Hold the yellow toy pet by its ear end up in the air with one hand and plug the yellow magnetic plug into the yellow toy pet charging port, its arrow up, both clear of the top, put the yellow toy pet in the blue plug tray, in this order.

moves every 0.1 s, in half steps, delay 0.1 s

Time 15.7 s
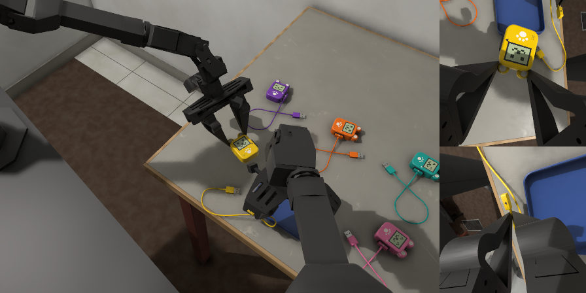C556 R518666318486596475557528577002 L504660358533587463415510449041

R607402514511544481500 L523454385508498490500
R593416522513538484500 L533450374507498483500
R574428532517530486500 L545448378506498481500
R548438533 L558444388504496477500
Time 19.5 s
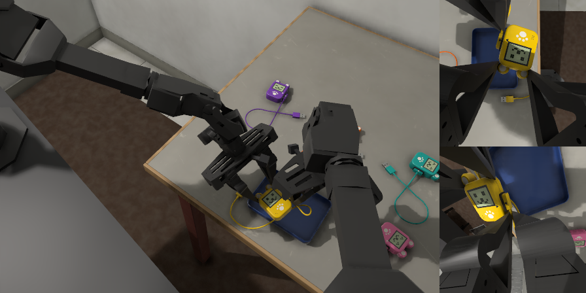C556 R532654318492597478576520561002 L517657324545584469420522444041

R488470505 L521454516497494489500
R496468507506498501500 L515458506497498489500
R503468506507500499500 L512460495498500492500
R510466508 L509462489
R513466510508502498500 L506464485498502495500
hold
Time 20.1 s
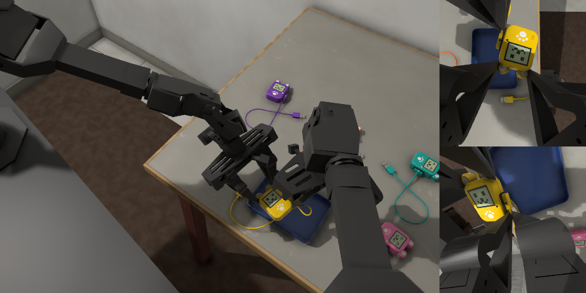C556 R532654318492597478576521562002 L517657324545583469420522444041

hold
R501468507507500499500 L513460501498498492500
R490470506506498501500 L519454515499496490500
R488470505 L522454519
R488470505506496501510
R488470505506496501507
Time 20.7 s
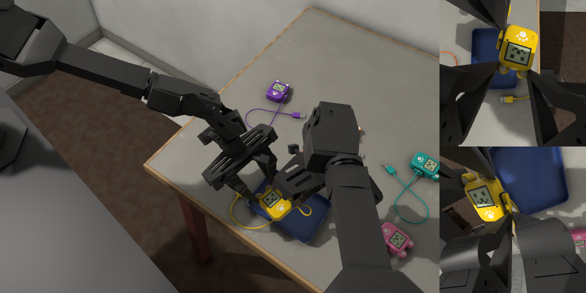C556 R532654318492597478576521562002 L517657324545584469420522444041

L523454520497494489500
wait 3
R489458503 L521456516
R494446499509498500500 L519456511499496490500
R501434494 L517458507499498490500
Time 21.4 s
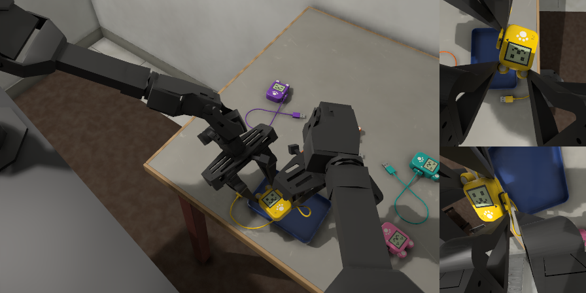C556 R532654318492597478576521562008 L517657324545584469420522444041

R509422491510500499500 L516458504
R514402499514498499500
R521386507519498499513 L518458505498496492500
R537380504519498499500 L523458515495484493500
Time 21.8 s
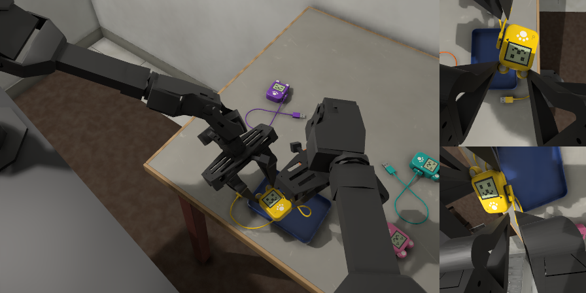C556 R532650317492597478576520562008 L517657324545583469420522444041

R552384497517500498522 L534456526491472495500
R569412479507502499500 L546460537490462497500
R577444465497504501500 L552468543490456497500
R561466468495504502500 L549486543491454500500
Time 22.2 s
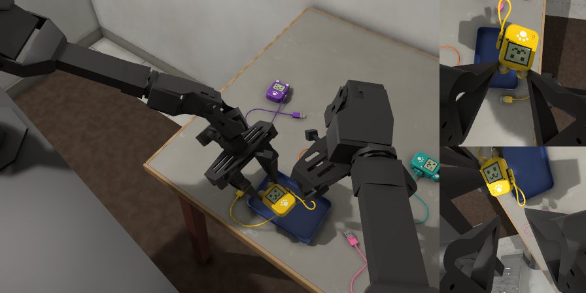C556 R538638315492598481575518564036 L519655326548583471427519435041

L543500538490456501500
L537508528491462500500
L532512520493468501500
L526502515
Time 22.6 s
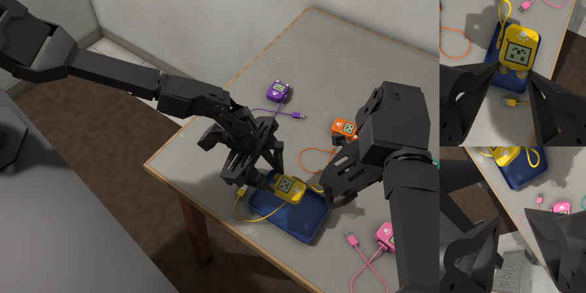C556 R546637311490597477576522561036 L523659331550584479444512418041

hold
hold
hold
L509496496498498495500
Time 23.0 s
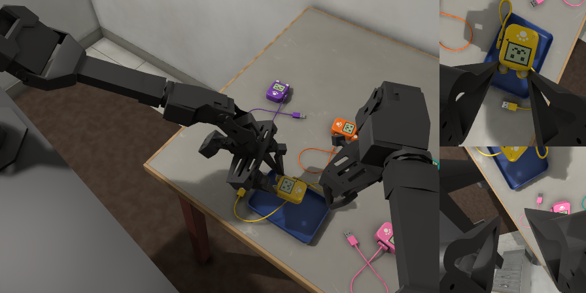C556 R546637311490597477576522561036 L525663333549585482451510414041

L502522492497500498500
L500538488
L497544489
L500532488
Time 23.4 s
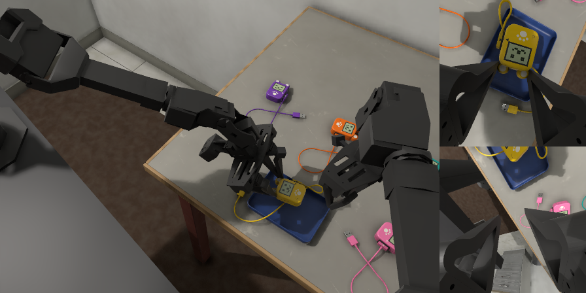C556 R546637311490597477576522561036 L524668332549585482451509413041

L504520489497502496518
L504506489
hold
hold
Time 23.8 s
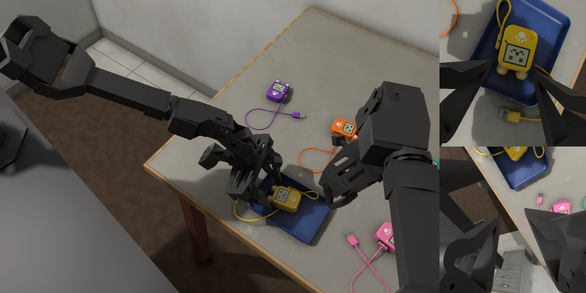C556 R546637311490597477576522561036 L524675332548586481451508413059

hold
L507484492
hold
hold
hold
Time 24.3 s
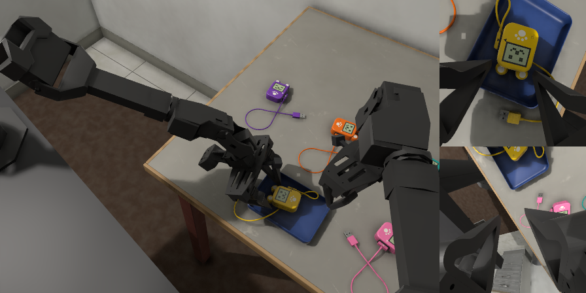C556 R546637311490597477576522561036 L524675332548585481451508413059

L509446500499498493500
L509410509498496492500
L502378513
L500348516498496487506
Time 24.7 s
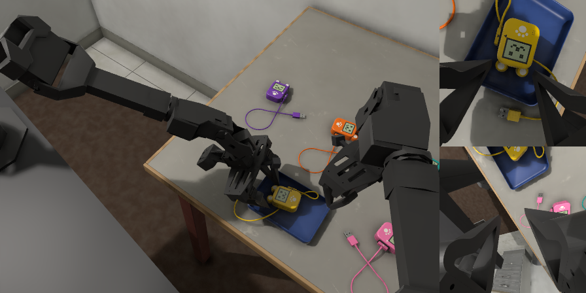C556 R546637311490597477576522561036 L522674332547586481451507413059

L493344521
L485350523
L480356523
L478362522
